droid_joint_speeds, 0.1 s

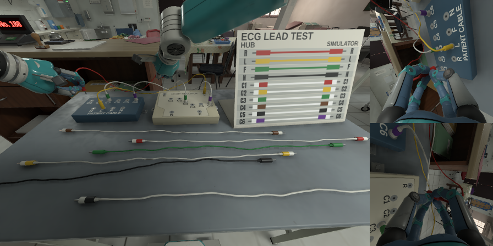R joints 85 9 -97 55 43 -38 128, 647 61 979, 71 27 -65, 66 -59 47, 2, tips 0 -2 120, 12 0 122, 0 13 121, -6 0 122. L joints 52 73 -75 109 25 -32 108, 548 325 976, 74 -21 -64, -65 -48 -59, 1, tips 0 3 120, 13 0 122, 0 -11 122, -5 0 122. Torso joints 549. Base. Head -2 41. Camera 160 -3 1150, 75 -3 -66, -4 -100 0

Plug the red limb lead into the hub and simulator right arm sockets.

[-0.23, -0.24, -0.11, -0.43, -0.15, 0.23, 0.05, 1.00, 0.000, 0.000, 0.000, 0.000, 0.000, 0.000, 0.000, 0.000, 0.000, 0.000, 0.000, 0.000, -0.26, -0.21, 0.06, -0.22, -0.34, 0.08, 0.12, 1.00, 0.000, 0.000, 0.000, 0.000, 0.000, 0.000, 0.000, 0.000, 0.000, 0.000, 0.000, 0.000, -0.004, 0.000, 0.000, 0.00, 0.00, 0.00]
